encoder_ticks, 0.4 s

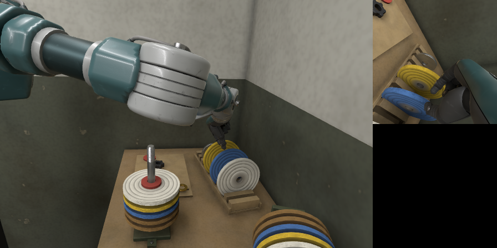R joints 76 53 -95 91 91 -32 -49, 611 -156 184, 37 -10 -92, 26 97 0, 7, tips 15 31 124, 15 62 125, 7 43 74, -10 40 66, -22 39 60. Torso joints 776. Base. Camera 135 -718 527, 48 80 -36, 86 -50 4
2915,2647,966,3088,3078,1679,1495,7,15,31,124,15,62,125,7,43,74,-10,40,66,-22,39,60,776,0,0,2048

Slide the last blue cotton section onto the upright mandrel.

2900,2639,970,3067,3090,1688,1469,7,15,31,124,15,63,125,7,43,74,-10,40,66,-21,39,59,776,0,0,2048
